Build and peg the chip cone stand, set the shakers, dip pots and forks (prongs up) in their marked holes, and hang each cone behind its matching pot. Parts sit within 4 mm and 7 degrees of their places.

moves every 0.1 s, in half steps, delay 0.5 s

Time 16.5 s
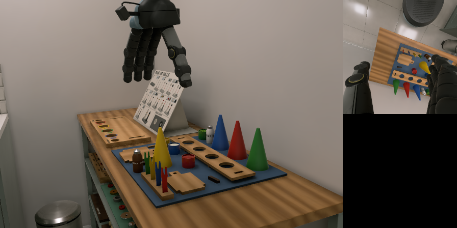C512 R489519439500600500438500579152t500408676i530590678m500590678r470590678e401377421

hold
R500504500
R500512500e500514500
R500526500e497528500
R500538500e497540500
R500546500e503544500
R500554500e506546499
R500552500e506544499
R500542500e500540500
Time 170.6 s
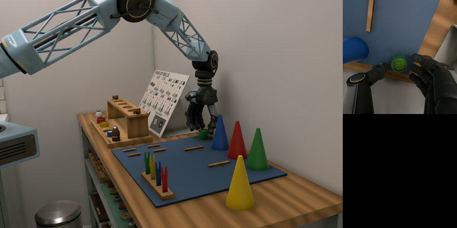C512 R530590575497600503440496580056t500459676i530538678m500538678r470539678e470468490

hold
hold
Rt500504500i500496500m500497500r500497500
Rt500507500i500493500m500493500r500494500
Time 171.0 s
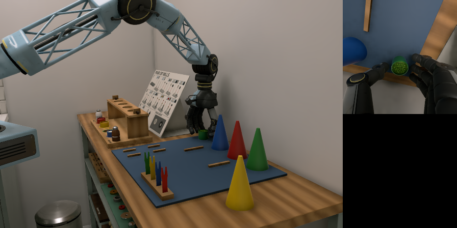C512 R530592575498600503440496580056t500459676i530538678m500538678r470539678e471469490

Rt500510500i500490500m500490500r500491500
Rt500505500i500495500m500495500r500496500
Rt500505500i500495500m500495500r500496500
Rt500501500i500499500m500499500r500501501
Rt500504499i500498500m500498500r500499500
Rt500507498i500498499m500496499r500498500
Rt500509497i500496499m500495499r500496499
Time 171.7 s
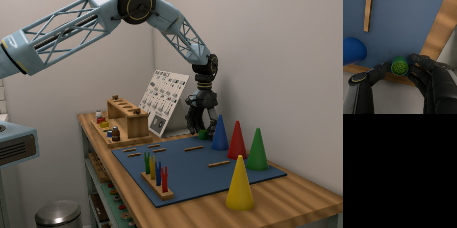C512 R530592575498600503440496580042t500466676i530531678m500531678r470532678e471469490

Rt500508498i500497499
R497488500t500508498i500497499m500493498r500497499
R493462495m500492498
R480434485m500491498
R459410471502502499500i500499500m500490498r500499500e464422457
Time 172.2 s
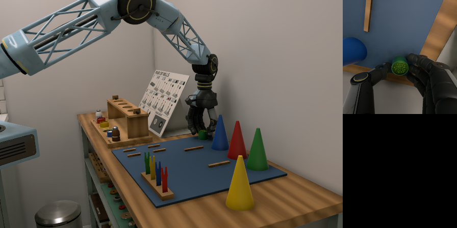C512 R530592575498600503440496580040t500468676i530528678m500531678r470530678e471469490

R436402464503502498500t500506499e448404447
R416402467e434398452
R400410480500502497500e425402463
R389420491500502497500
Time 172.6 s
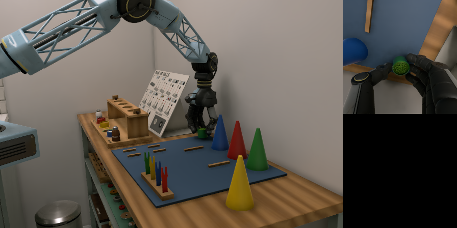C512 R529587574498600503440496580039t500470675i530525677m500533678r470527677e468463488

R381432497502502499500
R375442507502502499500
R370454516502502499500
R366466524502502499500t500506499
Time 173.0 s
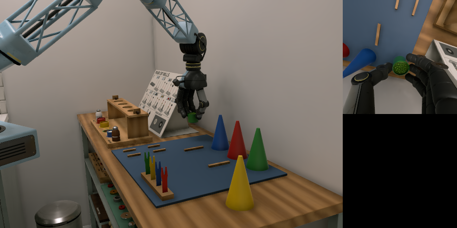C512 R514567567500600506441495581039t500470675i530524677m500532678r470526677e454441478

R365476530503502498500t500505499
R368486533502504496500
R369496540m500491498e442474520
R370508549502502499500e455484528
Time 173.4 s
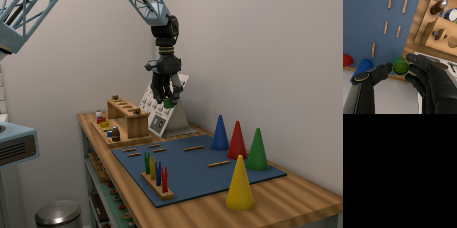C512 R489553567503600507442496582039t500470676i530524677m500532678r470526677e435424475

R381520553503502498500t500505499e464492539
R389530557503502498500i500501501e480502546
R402540560503502498500t500504499r500501501e495514555
R419554562503502498500e514528563
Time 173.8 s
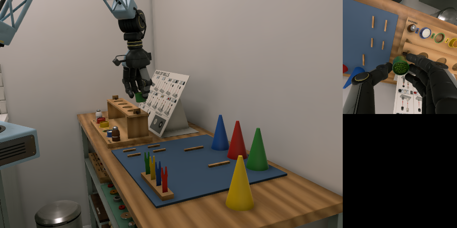C512 R460549574507599509444496583039t500470676i530524677m500532678r470526677e419416478

R433564563503502498500m500493498e536542568
R452576566503502498500e540552580
R472588568t500504499m500493499
R489582557502500499500e510548584
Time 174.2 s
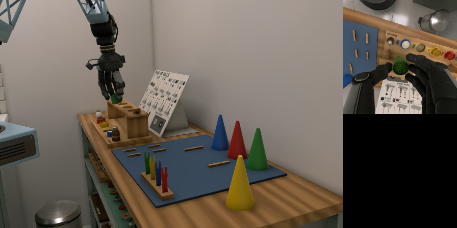C512 R437553584509599510445496584039t500470676i530524677m500532678r470526677e414415485

R505566542503500498500
R513544526t500503499
R515532516m500493498
R510518510
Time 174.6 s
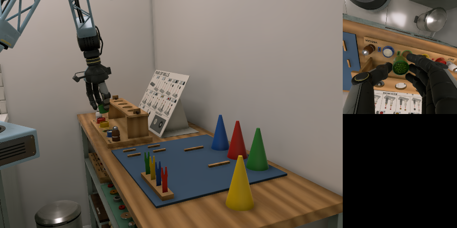C512 R422569599511599511447496585040t500469676i530525678m500532678r470527678e421427506

Rm500493498
Rt500504499m500493498
Rt500505499
R502502499
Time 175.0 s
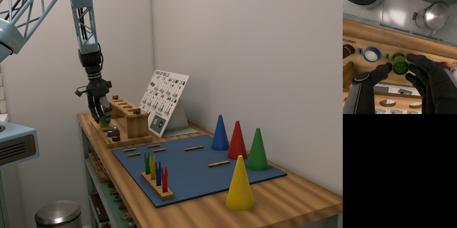C512 R422582608512599512447496585040t500469676i530525678m500532679r470527678e422434517

R506512495
R508526491502502499500
R507526492
R500514497
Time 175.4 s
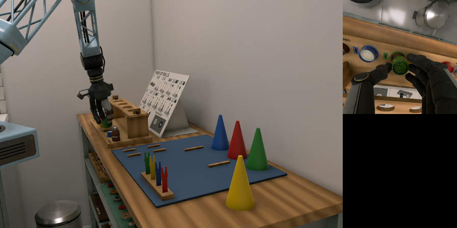C512 R423584609512598513447496585040t500469676i530525678m500531678r470527678e422434518

R496504495498500501500
R493502495498500504500
R499502498495500509500
R504504502490500516500
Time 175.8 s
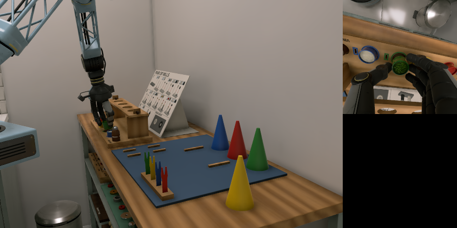C512 R424588607513598513448495585040t500469676i530525678m500532678r470527678e422436519

R509510505489500519500
R511514504491500517500
R507512502494500512500
R504510502
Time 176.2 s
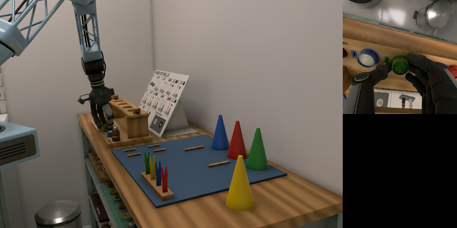C512 R423589607511599512448495585040t500469676i530525678m500532678r470527678e425437519

hold
R500502500t500504499
Rm500492498
R500502500
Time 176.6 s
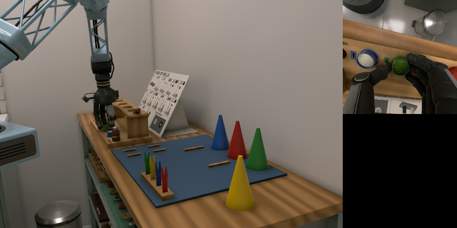C512 R425591608499600505448495585040t500469676i530525678m500532678r470527678e435445519

hold
Rt500503500m500494499
Rt500501500m500498500
R500500500t500499500m500501500
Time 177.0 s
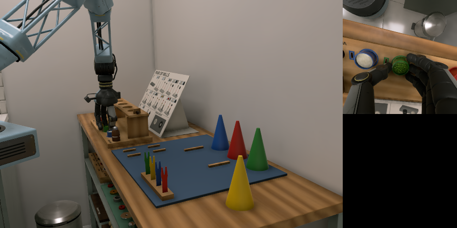C512 R425592608498600504448495585040t500469676i530525678m500532678r470527678e436445519

Ri500501500r500501500
Rt500499500i500502500m500501500r500502500
Rt500498500
Rt500496500i500504500m500502500r500504500
Rt500492500i500508500m500506499r500507500
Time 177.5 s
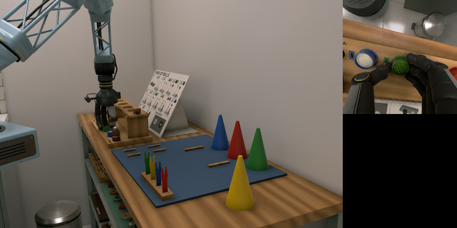C512 R425592608498600504448495585041t500469676i530525678m500533679r470527678e436445519

Rt500492500i500509500m500505499
Rt500492500m500502500
R500498500m500499500
R500482497m500497500
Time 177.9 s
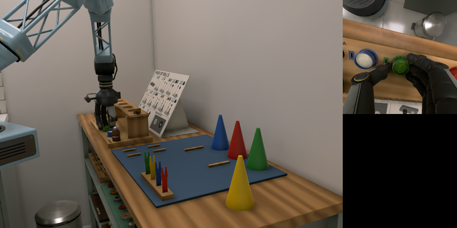C512 R425592608498600504448495585043t500468676i530527678m500534679r470529678e436445519

R500460497t500501500m500498500
R503444495t500503500
R507440492e497474467
R508460491
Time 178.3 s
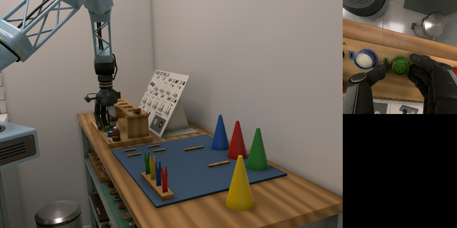C512 R425592608498600504448495585054t500461676i530535678m500539678r470535678e436445519

R511484489
R507500492
hold
hold
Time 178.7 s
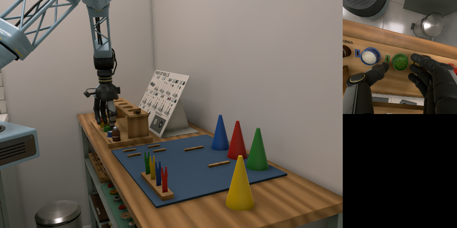C512 R425585607498600505448495585054t500460676i530536678m500536678r470536678e434441515

hold
Rt500498501i500504501m500502501r500504501
Rt500487504i500518503m500514503r500518502
Rt500467505i500548501m500529504r500549501
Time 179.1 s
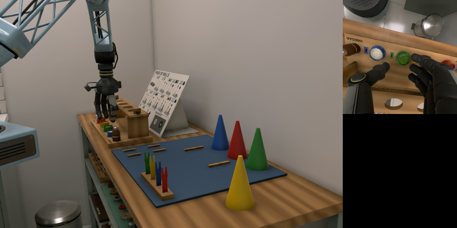C512 R427579605498600505448495585052t500461676i530536678m500536678r470536678e435439511

Rt500455501i500567490m500544501r500567490
Rt500460497i500560482m500540497r500561483
Rt500476496i500537483m500526495r500542478
Rt500488497i500519488
Rt500491497i500512491r500510491
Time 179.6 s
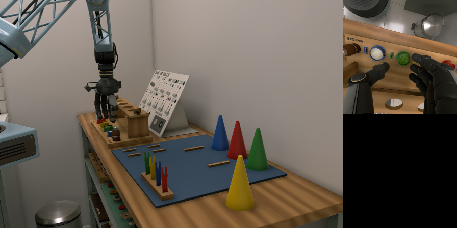C512 R427580605498600504448495585066t500455678i530547680m500544680r470546680e435439511

Rt500495498i500509493
R503490495t500500499m500497500
R508470484t500506499m500493500
R515452460t500509499m500491500
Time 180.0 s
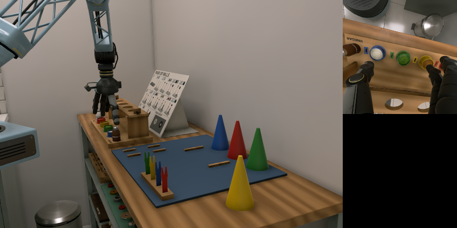C512 R427580605498600504448495585151t500413678i530614665m500588679r470617663e435439511

R525448429t500510499m500490499
R537454405501502502500t500510500m500490500
R543462393t500508500m500490500
R544470388498504501500t500507500m500489500
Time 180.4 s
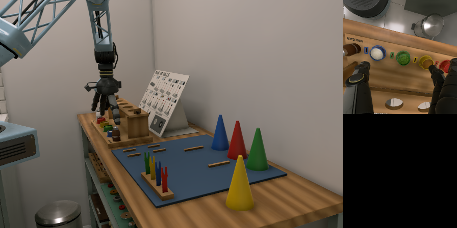C512 R427578605498600504448495586152t500409677i530625657m500588678r470619662e434437509

R542478388498504501500t500506500m500489500e464456419
R542482388500504503500t500507500m500489500e439450436
R545484383t500507499m500489500e420448451
R548486380501504502500t500508499m500488500e416452462
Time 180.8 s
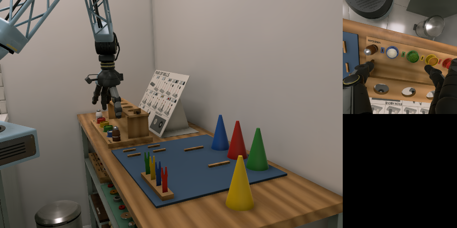C512 R434568588498600506449494586130t500421676i530625657m500575678r470619662e431426490

R548488380t500508500m500488500e432464459
R547490382498504501500t500509500m500488500
R547494382498504501500t500509500m500488500
R548496380500504500500t500509500m500488500
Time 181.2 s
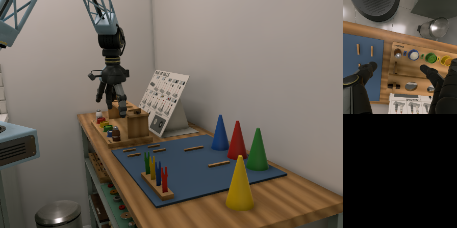C512 R443563564497600507451493587110t500429676i530625657m500562678r470619662e419415475

R547496379500504500500t500509500m500488500
R549496378501504502500t500509500m500489500
R550500376500504503500t500510500m500488500
R550502376498504501500t500511500m500488500
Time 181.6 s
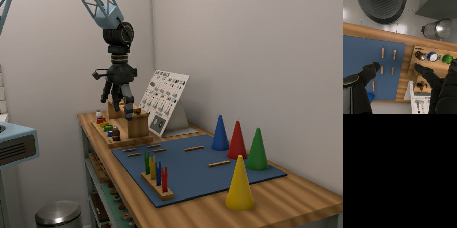C512 R453560538496600508454491588087t500438676i530625657m500548678r470619662e407409465

R549504378500504500500t500511500m500488500
R549504378500504500500t500512500m500489500
R550508376500504500500t500512500m500495500
R550512376500504500500t500512500m500496500
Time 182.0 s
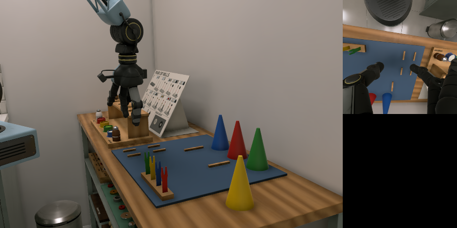C512 R463560515496599510456490589066t500447676i530625657m500535678r470619662e403407457

R549514378500504500500t500512500
R547518379t500512500
R542522395t500506499m500498499e533520451
R532524418499502498500t500506498i500498502m500489496r500504497e531520455
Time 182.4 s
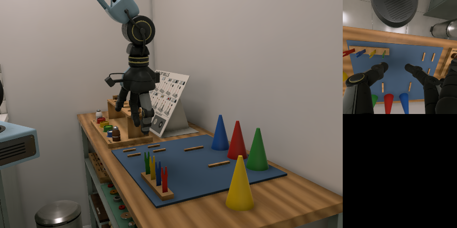C512 R475560485496599511459488590037t500460676i530625657m500520678r470619662e404408447

R522526444t500502500i500499500m500499500r500505495
R514528466497502500500t500504500m500502501
R508520484t500503501i500501499r500503497
Rt500501500i500503497m500499500
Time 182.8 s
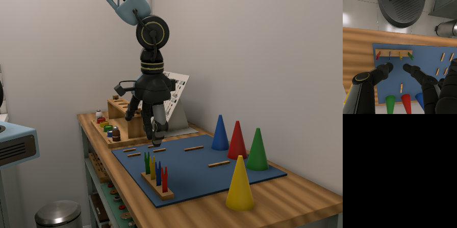C512 R485564459495599512461487591021t500474676i530625657m500518678r470619662e411411436

Rt500506497i500501499m500489495r500496504
Rt500502500i500505496m500501500r500501500
Ri500505496
Rr500502498
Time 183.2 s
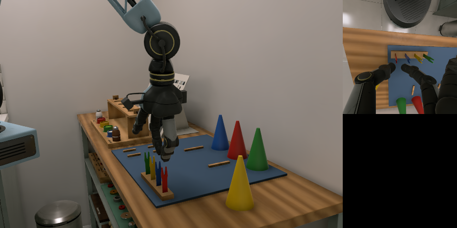C512 R489570448495599512462487592015t500477675i530620661m500515678r470623658e416414431

hold
Rr500502498
hold
hold
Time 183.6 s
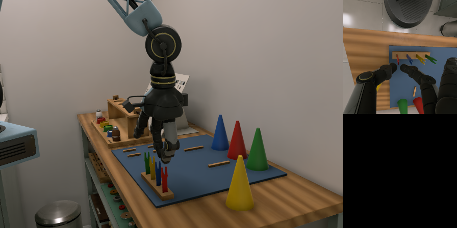C512 R489570447496599511462488592008t500481675i530621661m500512676r470624658e416414431

R501518504
R502536506500502500500
R504540505
R501532502
R498526501
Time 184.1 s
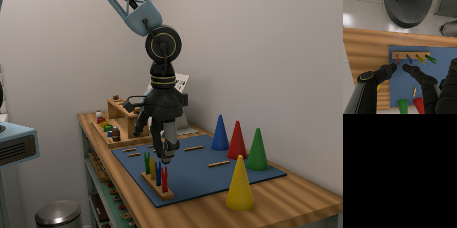C512 R489570448496599511462488592013t500480676i530625657m500517678r470623659e416414431

R500522500
R500512500
R500504500
hold
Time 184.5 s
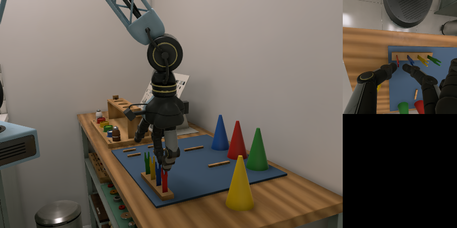C512 R490577448495599511463488592013t500480676i530625657m500517678r470623659e422417430

hold
Rt500503500m500497500r500502498
Rt500504500m500496500
Rt500505500
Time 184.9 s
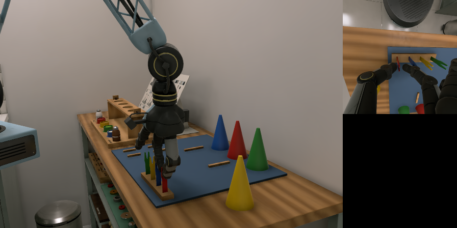C512 R490580448496599511463488592013t500480676i530625657m500517678r470623659e424419429

Rt500504500m500496500
Rt500504500m500496500
Rt500504500m500496500
Rt500504500m500496500
Rt500501499m500498499
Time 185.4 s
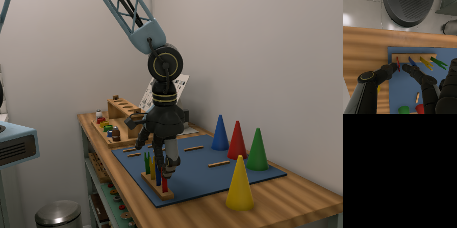C512 R490580448496599511463488592008t500483676i530625657m500514678r470622659e425419429

Rt500504498i500497503m500492497r500501499
Rt500507497i500493506m500487494r500496503
R497486500t500508496i500493506m500486493r500493506
R495464497t500509496i500492506r500492506
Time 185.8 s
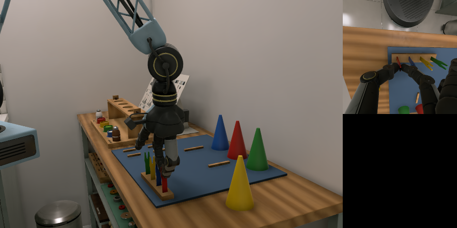C512 R490580448496599511463488592000t500487676i530625657m500511678r470622660e424419429

R471450502i500492506m500487494r500494504
R433450515i500492506r500495503
R407460540i500492505r500494504
R404470576i500492505r500493504
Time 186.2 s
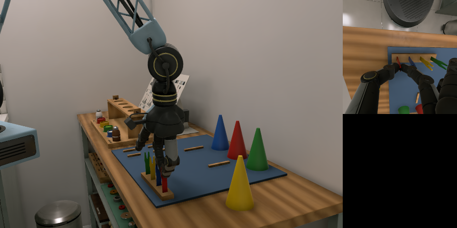C512 R490579448496599511463488592000t500488675i530619662m500509677r470616665e424418429

R414478601i500492505r500493504
R422484615i500492505
R428486618r500495502
R432488620
